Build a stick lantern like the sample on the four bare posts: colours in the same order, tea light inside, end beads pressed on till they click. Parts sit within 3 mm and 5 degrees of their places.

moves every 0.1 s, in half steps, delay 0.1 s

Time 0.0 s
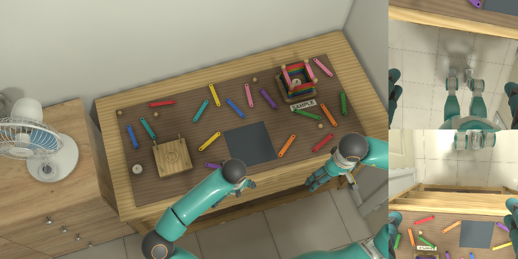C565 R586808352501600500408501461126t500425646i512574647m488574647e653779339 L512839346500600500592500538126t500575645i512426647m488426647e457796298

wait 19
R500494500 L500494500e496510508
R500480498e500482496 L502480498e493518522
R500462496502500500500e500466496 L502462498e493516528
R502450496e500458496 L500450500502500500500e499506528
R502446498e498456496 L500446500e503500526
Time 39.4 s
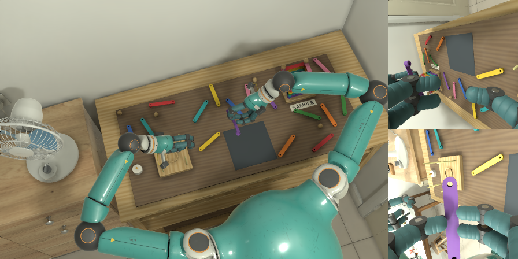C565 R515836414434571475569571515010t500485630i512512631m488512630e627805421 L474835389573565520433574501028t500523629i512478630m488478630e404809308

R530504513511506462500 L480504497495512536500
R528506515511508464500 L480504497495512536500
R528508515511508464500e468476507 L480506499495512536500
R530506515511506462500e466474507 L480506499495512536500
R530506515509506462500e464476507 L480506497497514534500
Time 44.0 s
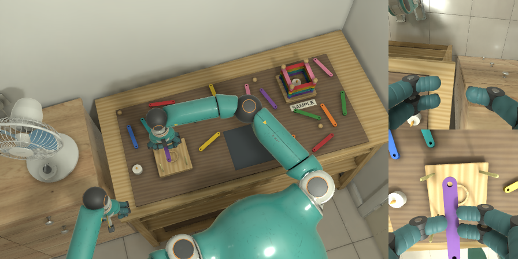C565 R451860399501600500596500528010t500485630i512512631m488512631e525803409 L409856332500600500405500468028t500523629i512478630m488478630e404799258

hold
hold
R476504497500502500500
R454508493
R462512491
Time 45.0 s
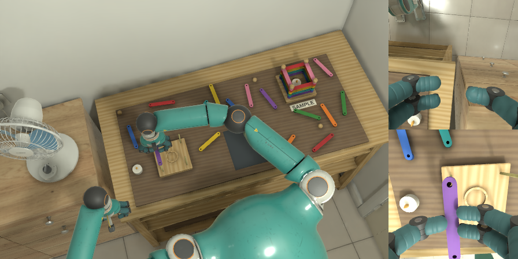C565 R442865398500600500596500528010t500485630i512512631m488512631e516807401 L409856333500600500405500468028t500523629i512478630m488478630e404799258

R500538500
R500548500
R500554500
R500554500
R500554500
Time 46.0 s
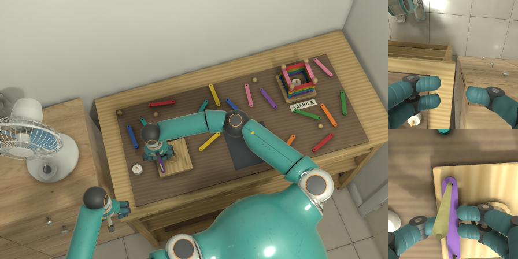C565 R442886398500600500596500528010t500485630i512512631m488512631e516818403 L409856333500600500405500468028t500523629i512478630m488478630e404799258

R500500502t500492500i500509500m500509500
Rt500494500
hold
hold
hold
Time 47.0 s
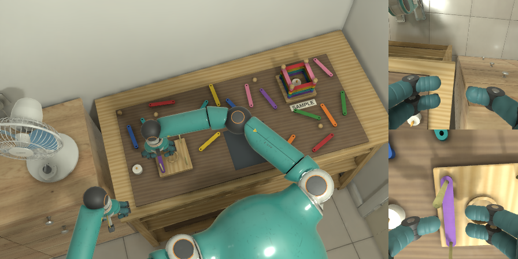C565 R444877399500600500596500528027t500477630i512521631m488521631e517815404 L409856333500600500405500468028t500523629i512478630m488478630e404799258

R559424538500496500500
R573444548500494500500
R586472554500492498500e579474550
R592492557498492498500
R594500559498494498500
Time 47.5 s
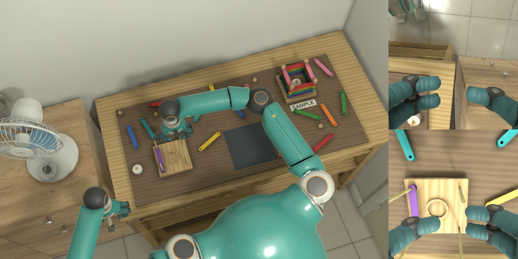C565 R462863411500600501594500533027t500477630i512521631m488521631e535804416 L409856333500600500405500468028t500523629i512478630m488478630e404799258

R594508559500494498500
R594514559500492500500
R594518559500492500500
R592520559500492498500
R594522557500492498500e586508514
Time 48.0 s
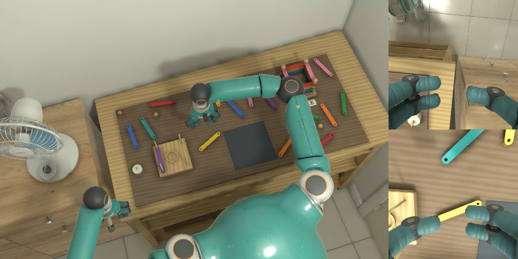C565 R488866427499600500592500539027t500477630i512521631m488521631e560805426 L409856333500600500405500468028t500523629i512478630m488478630e404799258

R592522557500494500500e584506508
R592522559500494500500e584506502
R592522559500492498500
R592522557500492498500
R592524557500494500500
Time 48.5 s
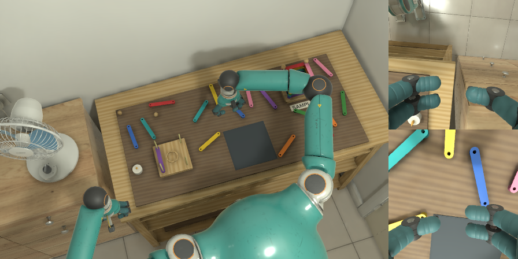C565 R512872443500600500589500546027t500477630i512521631m488521631e583807428 L409856333500600500405500468028t500523629i512478630m488478630e404799258

R592520559500494500500
R594520559500492500500
R592522557500492500500
R590522555502494498500e550504485
R583520552502494498500e540500485
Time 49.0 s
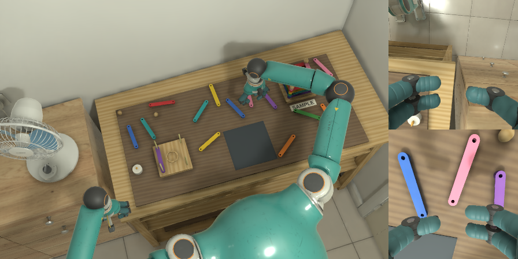C565 R537878459500600500586501552027t500477630i512521631m488521631e602811425 L409856333500600500405500468028t500523629i512478630m488478630e404799258

R567514544500494500500
R541508525
R514504510 L500500500
hold
hold
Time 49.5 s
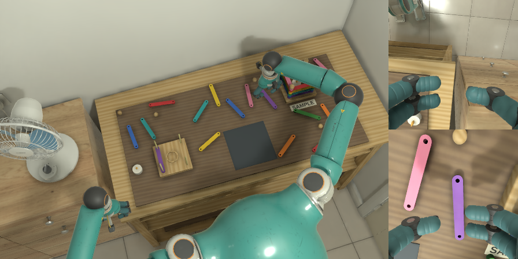C565 R549880466500600500584500554027t500477630i512521631m488521631e609811422 L409856333500600500405500468028t500523629i512478630m488478630e404799258

R512526496
R522550493
R518548495
R506530498t500506500i500495500m500495500
R500518500t500507500
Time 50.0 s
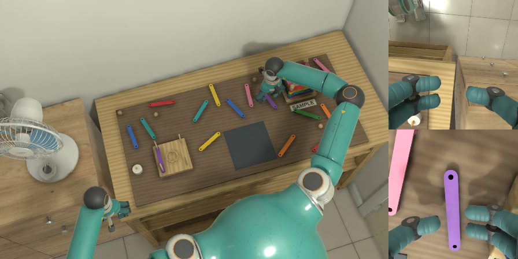C565 R552889465500600500584500554027t500477630i512521631m488521631e610814422 L409856333500600500405500468028t500523629i512478630m488478630e404799258

R500510500i500495500m500495500
R500504500i500495500m500495500
Rt500502500i500495500m500495500
Rt500502500i500495500m500495500
Rt500503500i500495500m500494500
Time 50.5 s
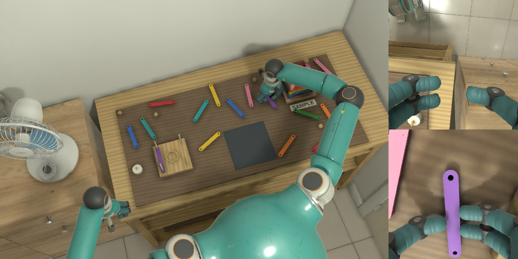C565 R552891465500600500584500554012t500484630i512514631m488514631e610815422 L409856333500600500405500468028t500523629i512478630m488478630e404799258

Rt500499500i500499500m500497500
Rt500502498i500498498m500498498
hold
Rt500504498i500497499m500498499
R500498500 L500502504
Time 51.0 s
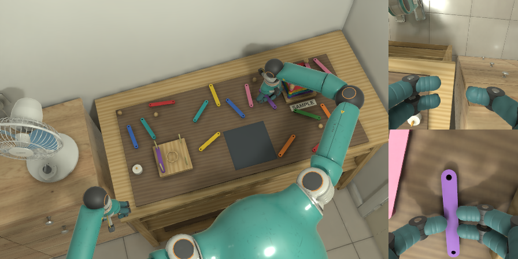C565 R552891465500600500584500554010t500485629i512512630m488511630e610815422 L409856333500600500405500468028t500523629i512478630m488478630e404799258

R500492500m500497499 L497508528
R498484500 L494516556498498500500
R488472494 L490524584
R473460483500502500500 L489530600500498500500
R449452465500504500500 L489530606502496500500
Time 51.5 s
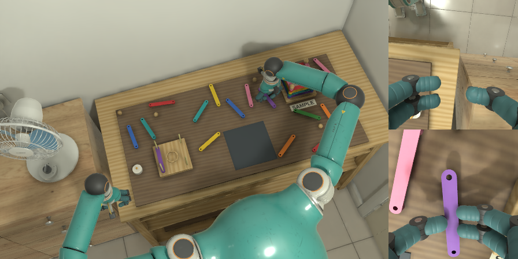C565 R550886464500600500584500554009t500485629i512511631m488511631e610814422 L407860346500600499406500467028t500523629i512478630m488478630e399800270

R429450452500506500500e468478511 L489530604e477520603
R416460442500508500500e456480515 L487532606500496500500e487514608
R412472438500508500500e448488517 L487530606e493520602
R410478439498508500500e442492518 L489530606502498502500e499528598
R408476439498508500500 L489530606502496502500e507528600
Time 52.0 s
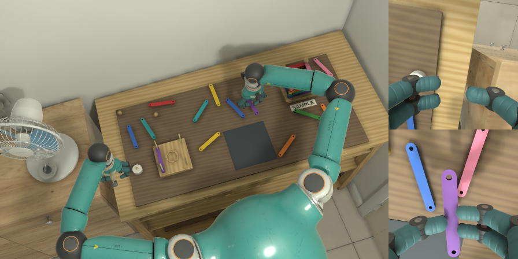C565 R533876452500600501587500549009t500485629i512511631m488511631e602809424 L404867372501600499407500464028t500523629i512478630m488478630e393806299

R408478437500508500500 L487530606e515524600
R410478439500508500500 L487530604502498500500e523524597
R408478439498508502500 L487530604502498500500
R410478441498508502500 L489530600500496502500
R410478439500508500500 L490526584
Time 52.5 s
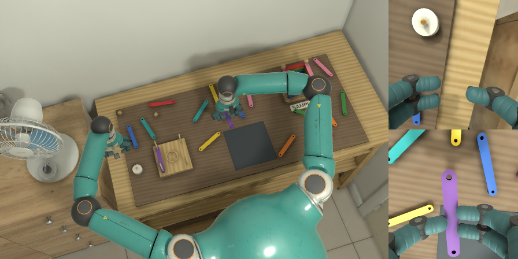C565 R506869434500600500591500542009t500485629i512511631m488511631e583807428 L401875404501600499408500461028t500523629i512478630m488478630e398813327

R410478439500508500500 L492518562
R410476437500508500500i500496498e410480487 L495508532
R410476437500508502500 L498502510502500500500
R410478439500508502500 L498500500
R410482439500508500500
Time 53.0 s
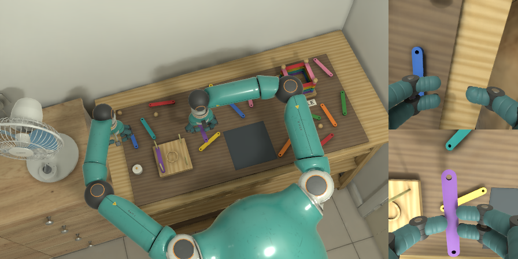C565 R482863417500600500594500535009t500485629i512511631m488511631e559803426 L400878415500600499408500460028t500523629i512478630m488478630e405817341

R410482439500508500500 L500500500
R412486440500508502500
R433492454
R455496469500504500500
R480498487
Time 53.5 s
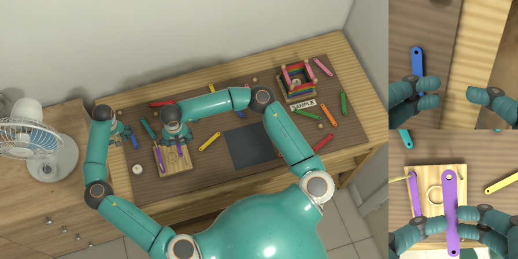C565 R461860402500600500596500529009t500485629i512511631m488511631e535802416 L399879415500600500408500460028t500523629i512478630m488478630e405818341

R494500496500500502500
hold
hold
B500499500
B500495500
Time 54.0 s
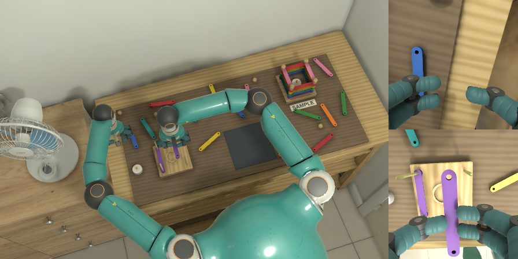C565 R459860401500600500596500528009t500485629i512511631m488511631e533802414 L400879415500600500408500460028t500523629i512478630m488478630e405818341

B499487500
B498479500
R506498502500500500500 B498475499
B498476499
R498500500 B498482500
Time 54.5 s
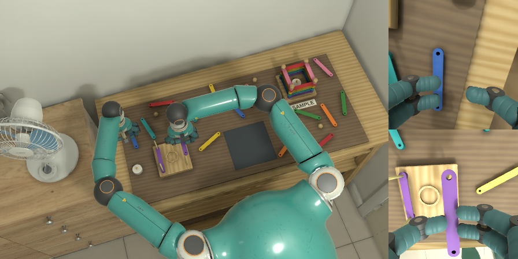C565 R468860405500600500596500528009t500485629i512511631m488511631e540802417 L408878419500600500408500461028t500523629i512478630m488478630e412818344

B499491500
hold
hold
hold
hold
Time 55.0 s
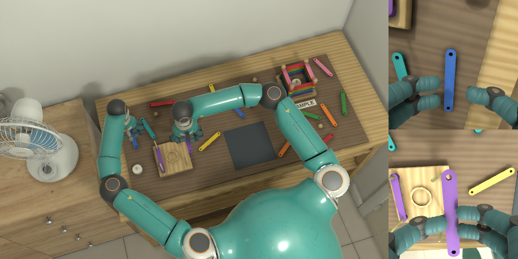C565 R471860406500600500596500528009t500485629i512511631m488511631e545802419 L411879420500600500408500461028t500523629i512478630m488478630e417817346

Rt500503499i500496497
hold
hold
R484508488 L498532516
R469516481 L497562528
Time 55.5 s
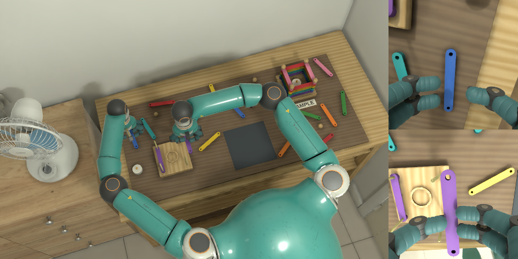C565 R471860406500600500596500528009t500484630i512511630m488511631e545802419 L411879420500600500408500460028t500523629i512478630m488478630e416818346

R472520483 L497560522
R486516492 L498536508t500496500i500504500m500504500
R496514496 L500518500m500505500
R500516498 L500508500t500496500i500504500m500505500
R500518498 L500504500t500497500i500504500m500505500
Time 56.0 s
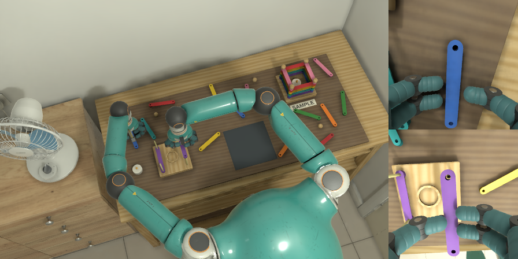C565 R466864403500600500596500528009t500484630i512511630m488511631e539804416 L411890424500600500408500460021t500520629i512481630m488481630e420824351

R500524500 Lt500497500i500504501m500505500
R500536500 Lt500497500i500504501m500505500
R500548500 Lt500497500i500505500m500505500
R500554500 Lt500496500i500505500m500505500
R500554500 Lt500501500i500501500m500501500
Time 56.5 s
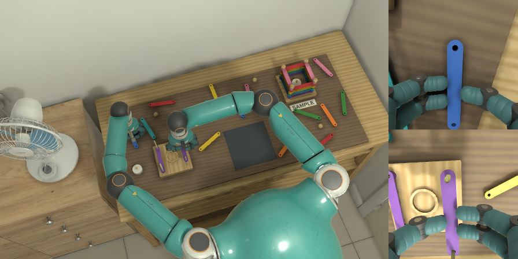C565 R466874403500600500596500528009t500484630i512511630m488511631e539809417 L411890424500600500408500460012t500516630i512486631m488487631e420824351

R500556500 Lt500498498i500502499m500502499
R500552500t500503498i500498499m500499500 Lt500496496i500503497m500503497
R500534500t500501500i500499500 Lt500496497i500502498m500502498
R500514500t500499500i500501500m500501500 Lt500497499i500503499m500503499
Rt500497500i500502500m500502500 Li500502500
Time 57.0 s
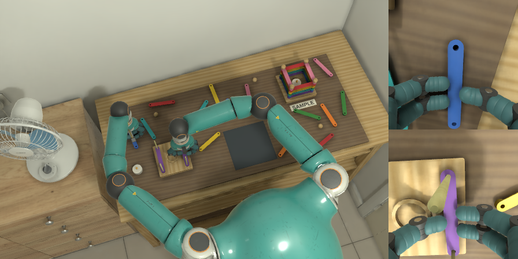C565 R466885403500600500596500528009t500484630i512511630m488511631e538816417 L411890424500600500408500460010t500515628i512488630m488489630e420824351

Rt500496500i500504500m500504500
Rt500495500i500505500m500505500
Rt500494500i500509500m500509500
Rt500496499
hold
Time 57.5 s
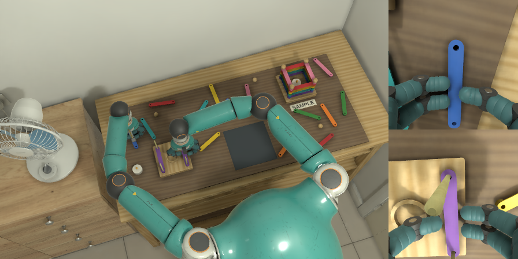C565 R466886403500600500596500528022t500478630i512518630m488518631e538816417 L411890424500600500408500460009t500515628i512488630m488489630e420824351

hold
R498484500 L500496500
R500470502 L500488500500502500500
R508458510500498500500t500501500 L506478498500508500500
R519450519500496500500 L514470494500516500500
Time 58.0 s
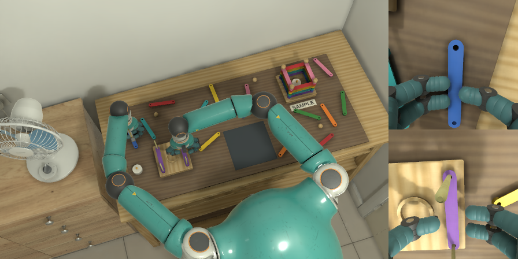C565 R466882403500600500596500528028t500477629i512521630m488521631e539815417 L411888424500600500408500462009t500515629i512488630m488489630e420823350

R531434533500492500500 L522456489500526500500
R543426547500490500500 L528444487500534500500
R558446560500488500500 L532440485500536500500
R568476574500484498500 L532440485500538500500
R572506578498482498500 L530446485500538498500
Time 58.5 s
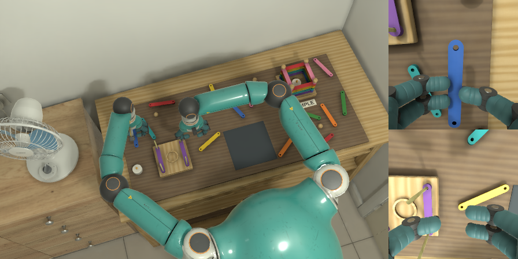C565 R477866415499600500593500537027t500478629i512521630m488521631e550806423 L418875420499600500401499488009t500515629i512488630m488489630e417817346

R572522580500482500500 L530448485500538498500
R572530578500484500500e571510526 L532458485500538500500
R572530580500484498500 L532464485500538500500
R572528580500482498500 L532476483498538500500
R572532580500482500500 L530482483498538500500
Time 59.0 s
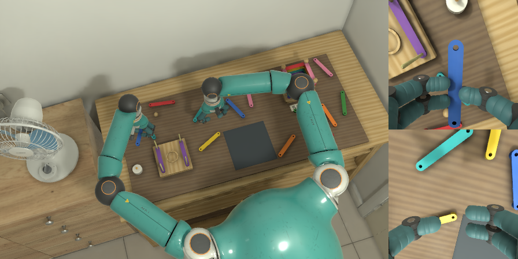C565 R497872437500600500586500551027t500478629i512521630m488521631e569809431 L426863416500600501403500524009t500515629i512488630m488489630e415811342

R572530580500484500500 L532486485500538498500
R572528576502484500500 L532490485500538498500
R556522558502486500500 L532494483498538500500i500502499m500503498
R537516541500490500500 L532494483498538500500
R517508520 L532496483500538498500
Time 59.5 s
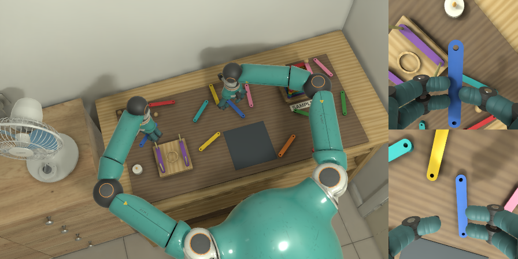C565 R513879454500600500578500562027t500478629i512521630m488521631e585814434 L434861412500600500416500554009t500515629i512488630m488489630e414809340

R506502506 L530498483500538498500
L530498483500538500500
L532498483500538500500
L532498483500538500500
L530498485500536500500
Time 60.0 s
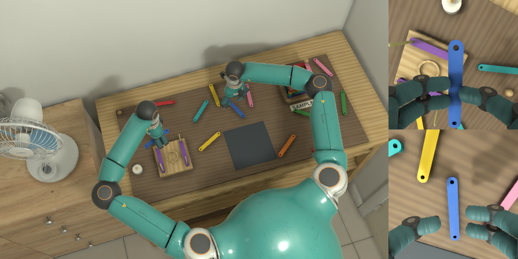C565 R516880457500600500577501564027t500478629i512521630m488521631e586814434 L443860407500600500443500582009t500515629i512489630m488490630e414809339

L532498485500538500500e500494498
L532500485500536498500e500494498
L522498487500526498500
L512500492498516500500
L506500498500508500500
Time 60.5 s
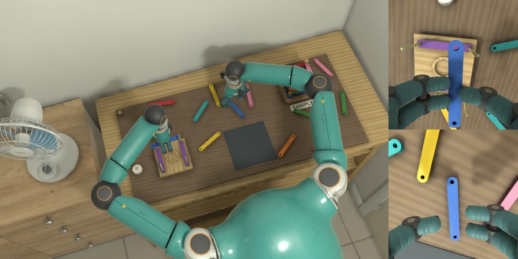C565 R516880457500600500577500564027t500478629i512521630m488521631e586815434 L450860403500600500468500595009t500515629i512489630m488490630e413808338

hold
L500500500500500500500
hold
R500504498 L500500504
R508528490 L501506524500506500500
R514552484 L499514542500510500500
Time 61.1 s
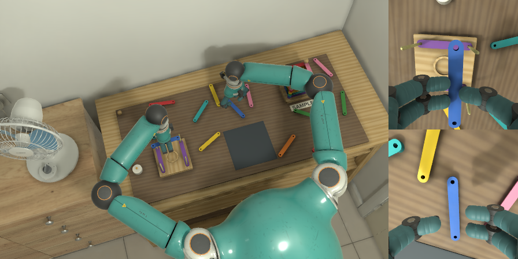C565 R515881456500600500577500564027t500478629i512521630m488521631e586815434 L450860404500600500472500596009t500515629i512489630m488490630e414808339

R512552490 L501518538
R504534496t500504500i500496500m500495499 L501516520
R500516498t500505500i500495500 L500514506
R498508498m500495500e494496500 L500516500
R500504500t500503500i500495500m500495500 L500518500
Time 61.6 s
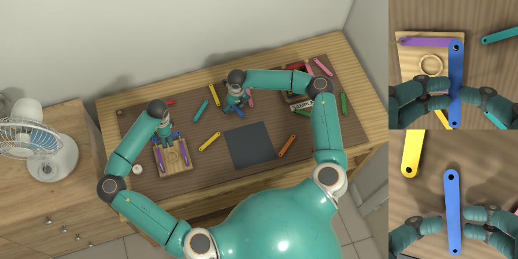C565 R517890454500600500577500564020t500481629i512518630m488518630e589819435 L450864410500600500476500597009t500515629i512489630m488490630e416811344

Rt500502500i500495500m500495500 L500524500
Rt500502500i500495500m500495500 L500534500
Rt500503500i500495500m500495500 L500542500
Rt500504500i500495500m500495500 L500546500
Rt500504500i500495500m500495500 L500548498
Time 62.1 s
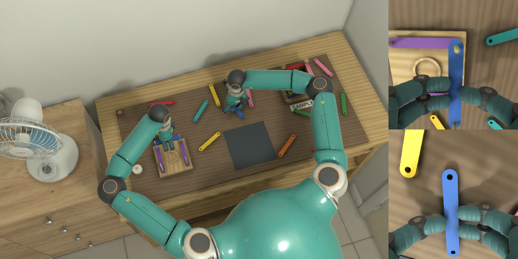C565 R517891454500600500577500564011t500484629i512512630m488512631e588818435 L451871410500600500476500597009t500515629i512489630m488490630e416814344

Rt500501499i500499499m500499499 L500546500
Rt500503498i500498498m500498498 L500544500t500498500i500501500m500502499
Rt500503497 L500530500t500499500m500501500
Rt500505498i500496498m500496498 L500514498t500501500i500499500m500499500
Rt500504498 Lt500503500i500497500m500498500
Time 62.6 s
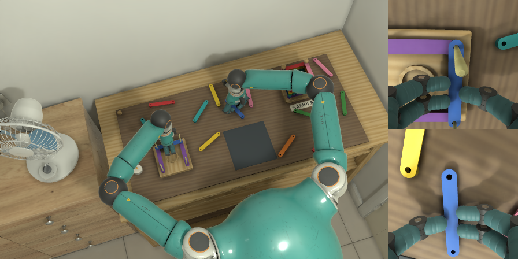C565 R517891454500600500577500564010t500485629i512511631m488511631e588818435 L450883410500600500476500597009t500515629i512489630m488490630e416820345

L500502500t500504500i500496500m500496500
Lt500505500i500495500m500495500
Lt500507500i500492500m500491500
Lt500504500
hold
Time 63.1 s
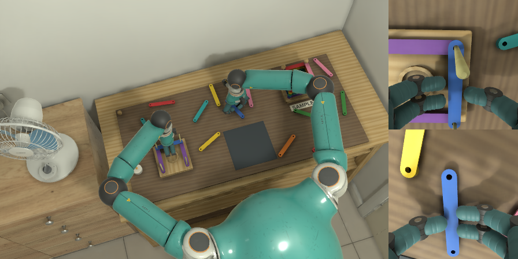C565 R517891454500600500577500564009t500485630i512511631m488511631e588818435 L450883410500600500476500597022t500522629i512482630m488483630e415820344

hold
R500494500 L500484500
R498484498 L498468500500502500500m500499500
R492472490502506500500 L484446502500506500500
R483462480502516500500 L466430503500512500500
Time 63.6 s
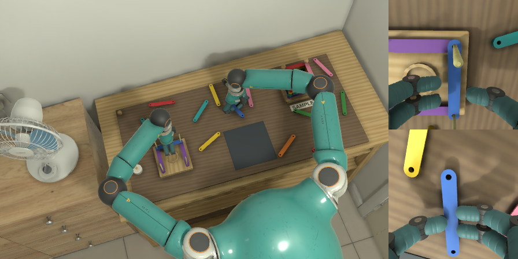C565 R517888454500600500577500563009t500484630i512511631m488511631e588818434 L450878410500600500477500597027t500523629i512479630m488479630e415819344

R473454467500526500500 L446422504500518500500
R465450457498534500500 L430426504498524500500t500504500i500496500m500496500
R463458451498538498500 L412446504498532500500t500511502i500488502m500488502
R461466451500538500500 L398466507500536502500
R461474451500538500500 L392478507500538502500e496488488
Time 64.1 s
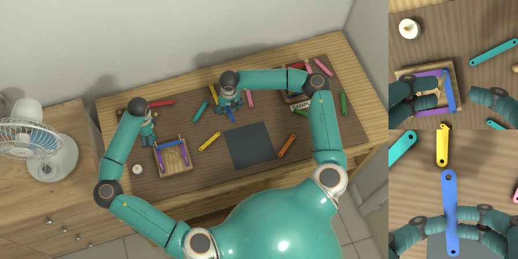C565 R509877444500600500592500540009t500484630i512511631m488511631e584812434 L432861412501600500499500600039t500529630i512473631m488473631e414811340

R461476451498538500500 L396480507500538500500
R463476453498538500500 L408482505500534500500m500499500
R463478453500538500500 L422488504500528502500
R461476451500540500500 L454492503500518502500
R463478451500540500500
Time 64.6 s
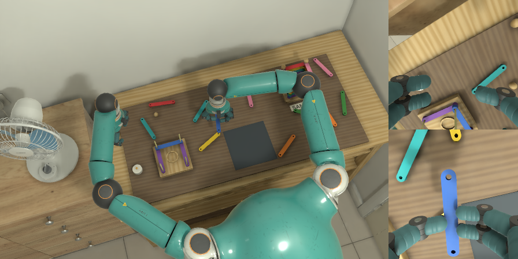C565 R499870431500600500600500505009t500484630i512511631m488511631e574808432 L408856413501600500528500596050t500534631i512467632m488467632e414810340

R461476451500538500500
R463478453500538500500e460480485 L500500500
R461478453500538500500e460476483
R463480453500538500500
R461482451498538502500
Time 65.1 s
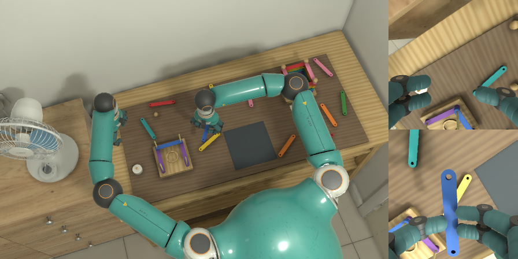C565 R490865419501600500596500473009t500484630i512511631m488511631e563803428 L407856413500600500530500595050t500534631i512467632m488467632e414810340

R463486451498538502500
R463490451500538500500 L500500500
R461490451500540500500
R461494453500538500500
R463496453500538500500
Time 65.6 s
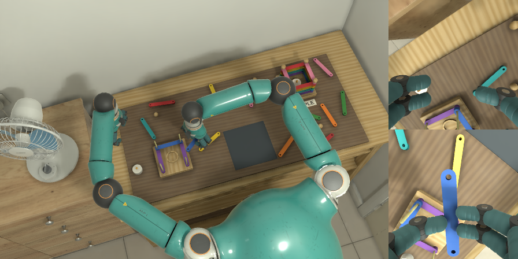C565 R478861405500600500578500438009t500484630i512511631m488511631e552799422 L407856413500600500530500596050t500534631i512467632m488467632e414810340

R463498451500538500500
R461498451500538502500
R463498453500538502500
R463500453500538500500
R463498451500538500500
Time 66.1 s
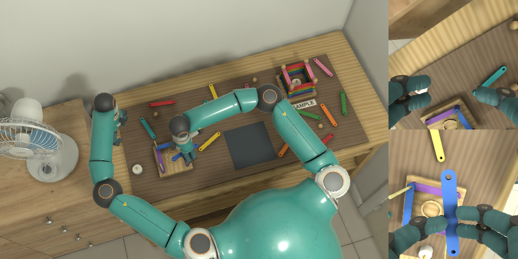C565 R469860393500600500555500416009t500484630i512511631m488511631e541797414 L407856413500600500530500596050t500534631i512467632m488467632e414810340

R465498453500536500500
R473498465500528502500
R481500479498518502500
R492500490
R498500496500502500500
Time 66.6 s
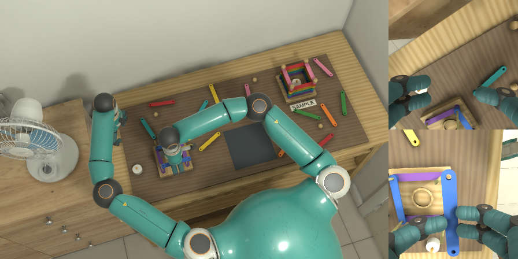C565 R461860382500600500529500404009t500484630i512511631m488511631e532796406 L407856413500600500530500596050t500534631i512467632m488467632e414810340

R500500500
hold
R498502502
R488508514
R479514527
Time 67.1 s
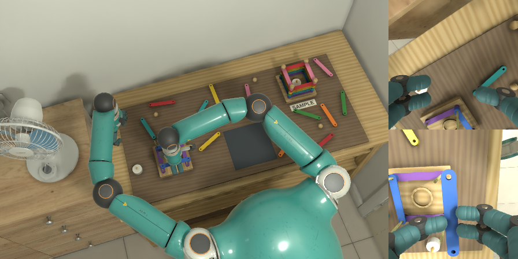C565 R461860382500600500528500404009t500484630i512511631m488511631e531796406 L407856413500600500530500596050t500534631i512467632m488467632e414810340

R483516525
R490514514
R496514504
R500516500
R500520500
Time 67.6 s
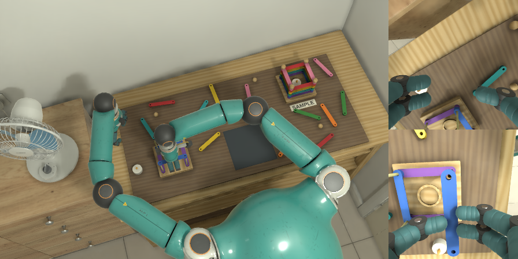C565 R457864387500600500529500404009t500484630i512511631m488511631e529800405 L407856413500600500530500596050t500534631i512467632m488467632e414810340

R500524500
R500534500
R500542500
R500546500
R502548500
